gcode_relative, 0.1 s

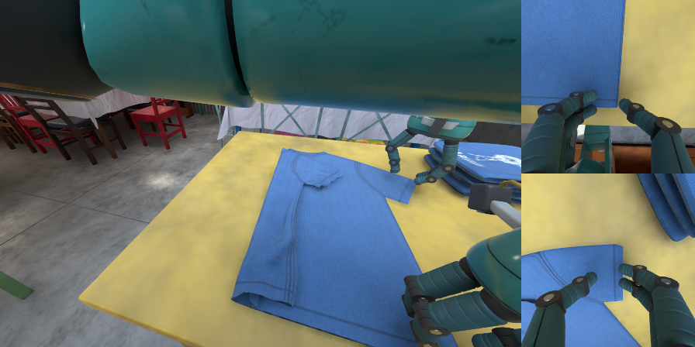R 518 -332 840, 1 1 -100, -71 -71 -1, 30, tips 0 -24 145, 12 23 146, -12 23 147. L 244 -193 834, -1 0 -100, -27 -96 0, 30, tips 0 24 145, 12 -23 147, -12 -23 146. Base. Head 0 35. Camera 196 0 1059, 82 0 -57, 0 -100 0

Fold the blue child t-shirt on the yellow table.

T1 G91 G1 X-0.1 Y0.0 Z-3.7 A0.0 B0.0 C0.0 S29.9
T2 G91 G1 X0.4 Y1.3 Z-3.5 A0.0 B0.0 C0.0 S30.2
